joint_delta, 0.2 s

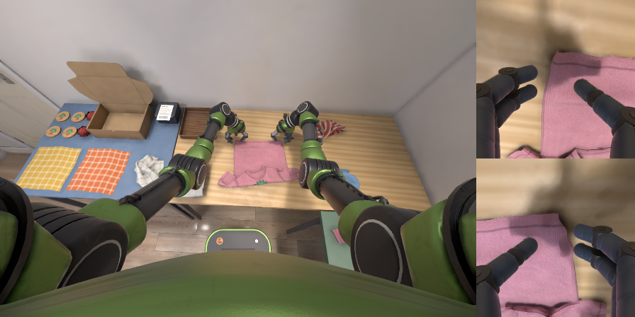R joints 9 32 51 39 -90 78, 645 -238 48, 0 0 -100, 0 -100 0, 38, tips 0 -28 145, 12 27 147, -12 27 147. L joints -14 35 47 40 -74 95, 643 9 49, 0 0 -100, 0 -100 0, 38, tips 0 28 145, 12 -27 147, -12 -27 147. Torso joints 708. Base. Head 0 63. Camera 99 -1 893, 45 0 -89, 0 -100 0

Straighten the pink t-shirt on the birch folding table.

R501510460500523480499t500500500i500500500m500500500 L502513452512528477500t500500500i500500500m500499500 B500500500
